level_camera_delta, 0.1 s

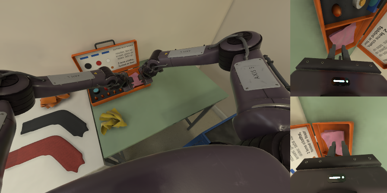R -21 565 547, -24 85 47, 38 53 -76, 19. L -94 566 515, 22 75 62, -37 -52 77, 19. Base. Head -16 54. Camera 641, 0 82 58, 100 0 0

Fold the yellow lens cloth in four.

R507482491495501497500 L499482482494499500500 B500500500 E500500
